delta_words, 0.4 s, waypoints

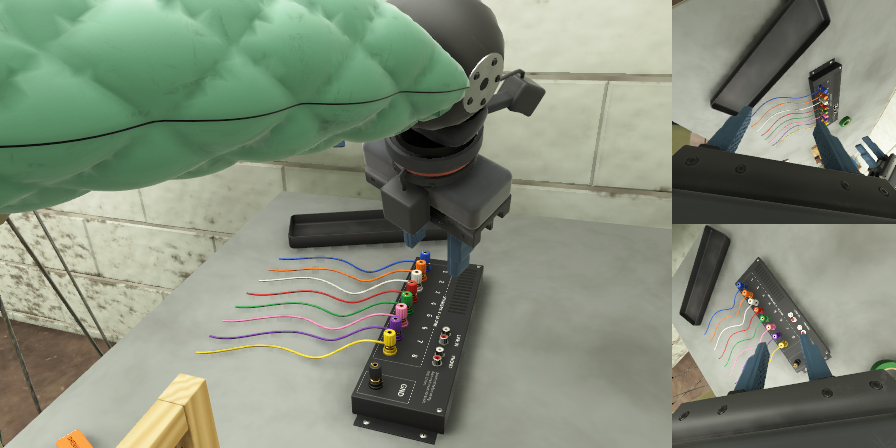R 77 257 452, 10 90 43, 68 25 -68, 40. L 10 260 821, 9 85 -52, 52 -49 -70, 79. Camera 1225, -3 45 89, 100 6 0

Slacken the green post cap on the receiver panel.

R left 2 down 34 away 54 tipnear 12 cw 3 tipleft 7 close 8 L left 10 down 17 near 49 tipaway 13 cw 13 tipright 12 close 8
